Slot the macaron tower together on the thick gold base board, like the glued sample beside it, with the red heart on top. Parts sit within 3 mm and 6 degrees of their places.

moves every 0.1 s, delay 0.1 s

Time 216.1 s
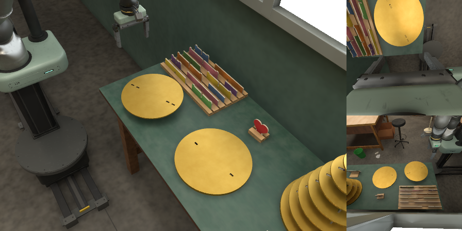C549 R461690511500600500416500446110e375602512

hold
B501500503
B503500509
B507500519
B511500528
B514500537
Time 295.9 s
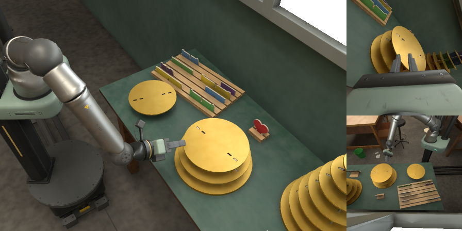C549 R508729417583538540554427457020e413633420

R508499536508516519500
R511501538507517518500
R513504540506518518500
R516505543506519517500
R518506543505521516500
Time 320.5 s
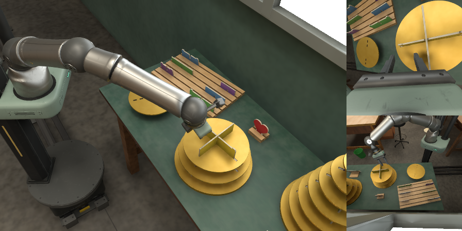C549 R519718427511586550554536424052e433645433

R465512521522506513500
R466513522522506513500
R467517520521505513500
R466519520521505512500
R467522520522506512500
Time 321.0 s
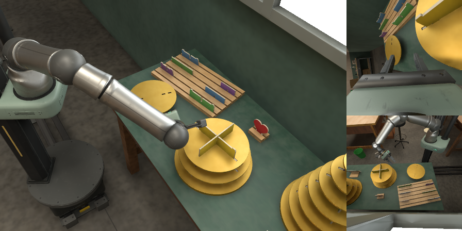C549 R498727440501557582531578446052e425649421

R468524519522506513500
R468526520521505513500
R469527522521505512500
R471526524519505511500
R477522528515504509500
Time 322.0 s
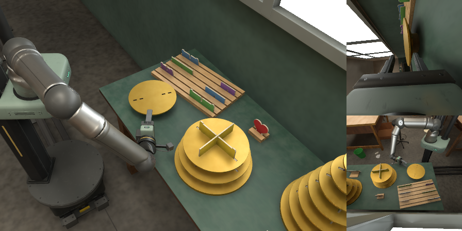C549 R477746462504510599500600490052e420668409

R500500500
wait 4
R500500504500500501500
R500500509
R500501515
R500502518
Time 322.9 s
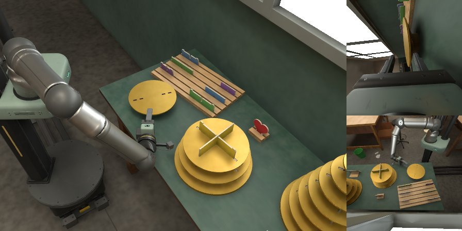C549 R477746465504510599499600490052e420668410

R500501515
R500501510
R500501506501500500500
hold
hold
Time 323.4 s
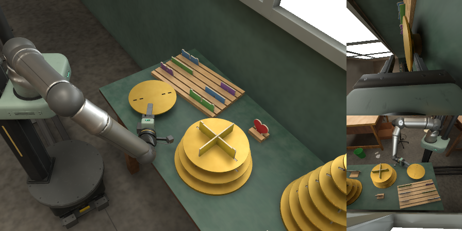C549 R477746471504509599499600491052e422668411

hold
R500500500500500500460
R500500500500500500460
R500500500500500500465
hold
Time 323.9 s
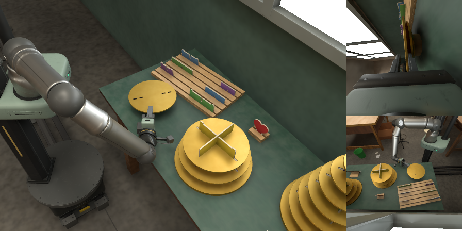C549 R477747471504509600499600491012e422668411

hold
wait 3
R501493499
R501486496500502500500
R503475489500508500500
R506466481502514499500
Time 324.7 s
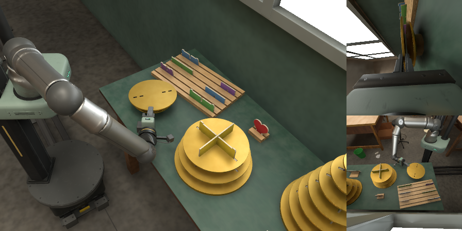C549 R477744471505510599499600491005e421665411

R509459474503518498500
R511458469503522499500
R515461465502524499500
R520466462502525498500
R526474458503525498500
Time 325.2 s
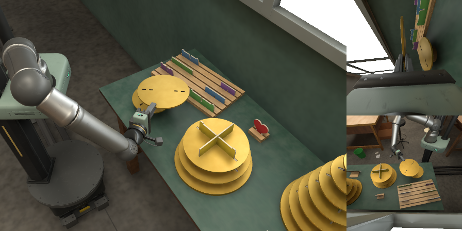C549 R483723456541507591498600493005e402648405

R530482455503524498500
R534491454502523498500
R536496454502521498500
R537501455502520499500
R538504457502519499500
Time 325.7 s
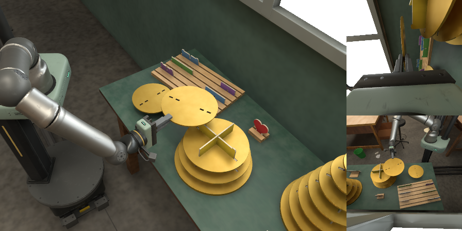C549 R500714431577502563499600498006e393647401

R535507462502517498500
R531508468501514498500
R521509479501509499500
R510510490501505499500
R504507497500502499500
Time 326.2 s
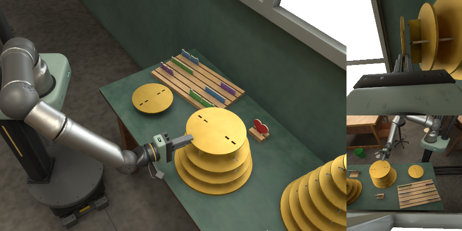C549 R517718411592499538500600501006e396658398

hold
R500500501
hold
hold
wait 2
R500501501501500498500
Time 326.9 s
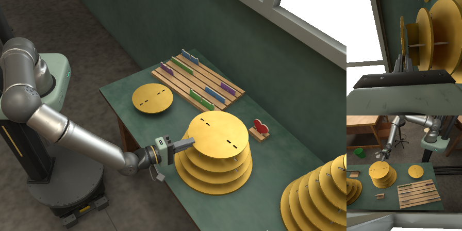C549 R517719411593499537501600500006e397658398

R499503501
R499505500501500498500
R500504500501500499500
R500504500
R500503501500500501500
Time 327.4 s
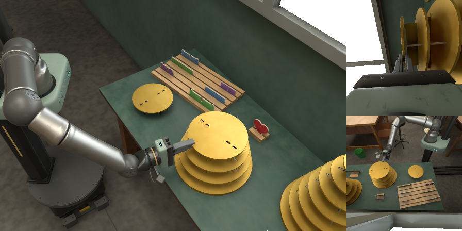C549 R517721411593497537503600502006e397661398

R500503500
R500503500499500502500
R500503500499500503500
hold
R500502500499500502500
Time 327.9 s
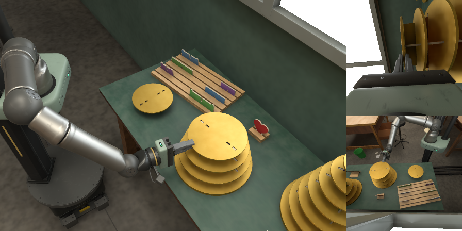C549 R517722411593500537500600501006e397661398

R500502500499500503500
R500502500499500503500
hold
R500502500499500502500
hold
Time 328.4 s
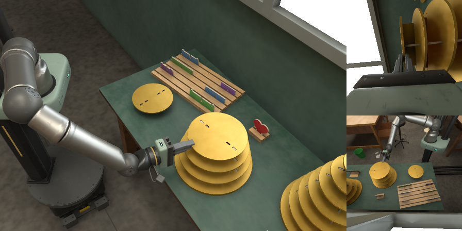C549 R517723411593502537498600500006e397659398

hold
hold
hold
R500500500500500500500
hold
hold
hold
R500500500500500500500
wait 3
R500500500500500500514
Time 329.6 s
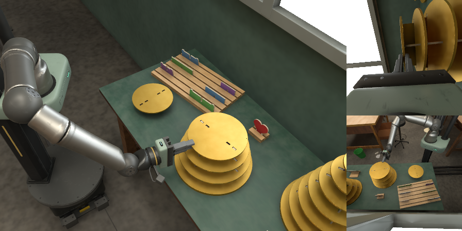C549 R517723411593502537498600500006e397659398

hold
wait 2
R499500500
R494501498500500501500
R488503496499500503500
R484503496498500504500
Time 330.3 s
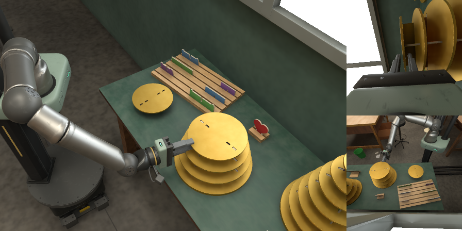C549 R515723410593503537497600499020e396658398

R483502499497500505500
R486504507494499510500
R490506516491498515500
R493508522489498518500
R493509525488499521500
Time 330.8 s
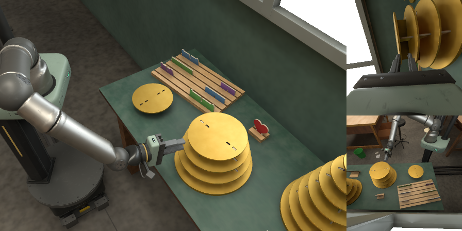C549 R508725413591521537482598490020e394647401

R494509528487499522500
R496509530486498522500
R499510533486498521500
R503510537485498520500
R506509538486498518500
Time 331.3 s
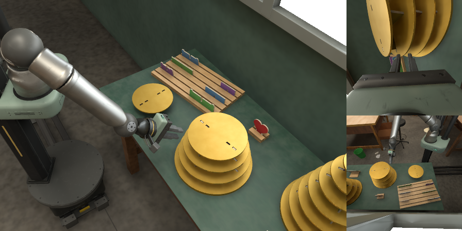C549 R506730429572563529446578467020e404625421

R508508538487499515500e534482559
R510508536487499512500e532488560
R511507534488498511500e531493565
R513506536489498510500e529497570
R514507538489498510500e526503573
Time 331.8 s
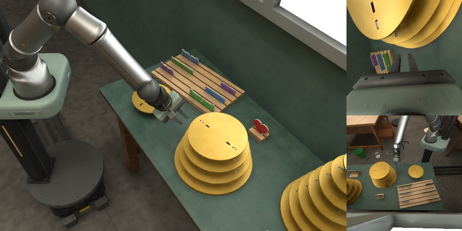C549 R511735449551585512430550449020e423616453

R516508541488498509500e523509573
R517509542488498509500e520516572
R519508544487498509500e516522573
R520508545487497508500e513528572
R519508544487497507500e509533565
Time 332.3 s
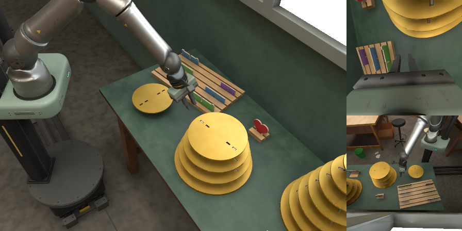C549 R520739471535594494426524438020e435623492

R518509541488498507500e507536554
R516510536490498506500e507535541
R511509525493498504500
R506509514496499502500
R503506505
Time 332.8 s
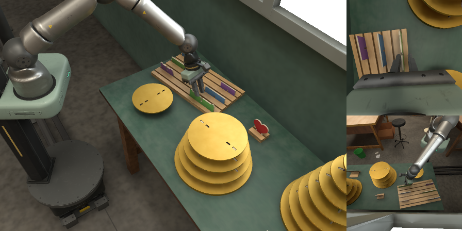C549 R529744491524594477427501432020e440640518

hold
hold
hold
hold
R500500500500500501500
hold
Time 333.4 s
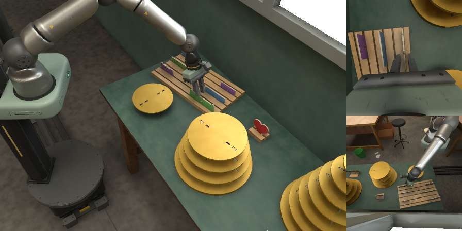C549 R530745493523594475427500431020e440642519

hold
hold
R500505500500500499500
R500510500
R500516501
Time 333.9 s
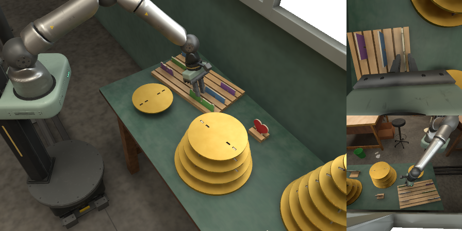C549 R530747493523594475427500431020e441643519

R500520500
R500517500
R500512500
hold
R500502500
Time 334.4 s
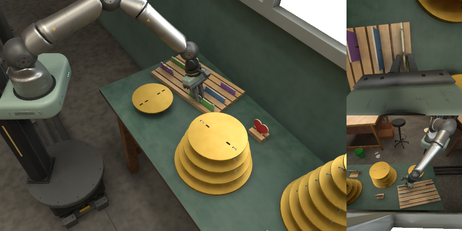C549 R530755493523594475427500431020e443648520

hold
hold
R500500500500500500480
hold
hold
hold
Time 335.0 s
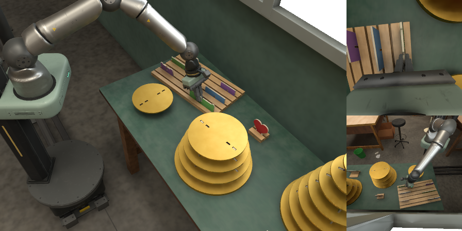C549 R530755493523594475427500431004e443648520

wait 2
R500494500
R500486499
R500473498
R500462496
R501455491
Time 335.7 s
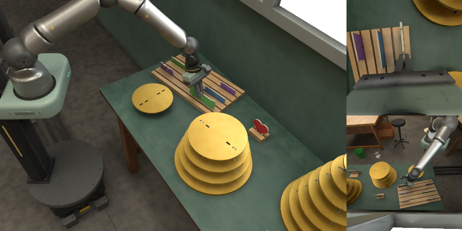C549 R530746492524594475427500431004e441644519

R502453484
R502454477500501500500
R502456473
R503459470
R504461466499501500500
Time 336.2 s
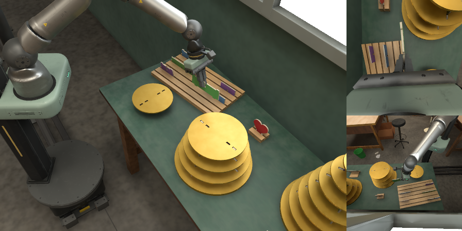C549 R531721481524594475427501432004e436631512

R504463463
R504465462500501500500
R504469459
R505473457500501500500
R505480454
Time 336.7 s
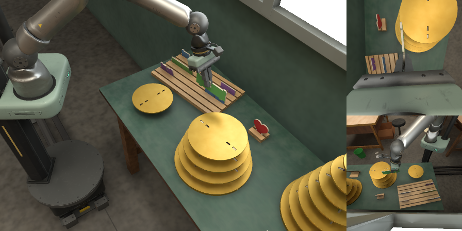C549 R533702459523594475426500433004e435624500

R506486451500501500500
R506495449500501500500
R506503450500501500500
R505508454e512516476
R504510460499501500500e510516479
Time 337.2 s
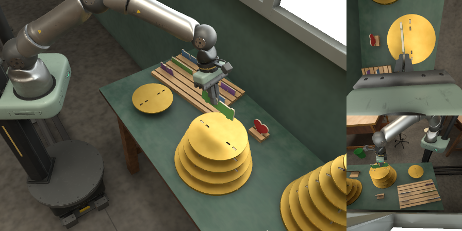C549 R536698432522594475424500435004e440628484

R503509473e507512484
R502507484e504508491
R501504494
hold
hold
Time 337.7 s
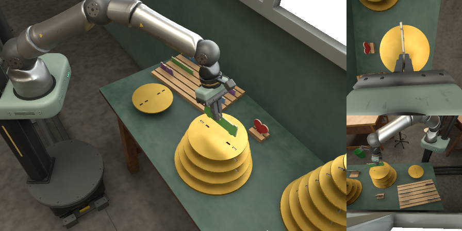C549 R537702421522594474424500435004e443634476

hold
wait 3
R500505500
R500512500
R500521500
R500526500500501500500
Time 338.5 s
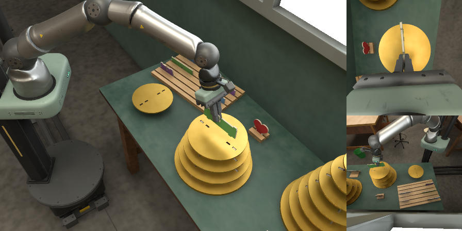C549 R537705421522594473424500435004e444635477

R500522500
R500514500
R500507500
hold
hold
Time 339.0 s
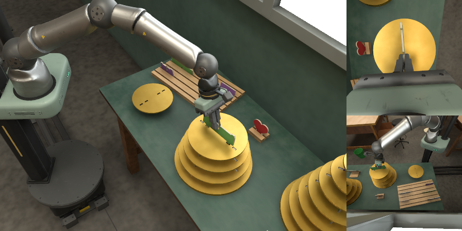C549 R537714421522594473423499436004e446638477

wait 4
R500501500
R500503500500499500500
R500505500
R500505500
R500504500
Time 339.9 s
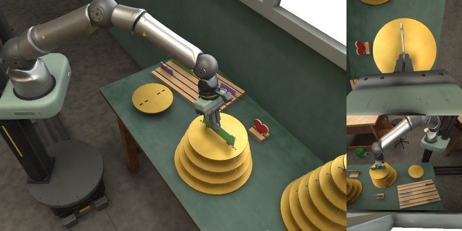C549 R537715421522594473424500435004e446638477

R499505500
R499506500
R500507500
hold
hold
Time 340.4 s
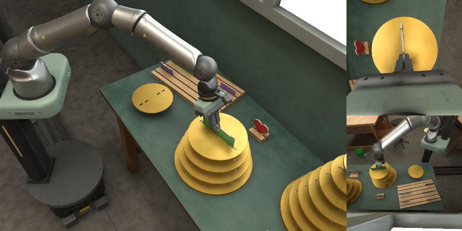C549 R537716421522594474424500435004e446639477

hold
hold
R500500500
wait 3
R500501500500500500516
hold
hold
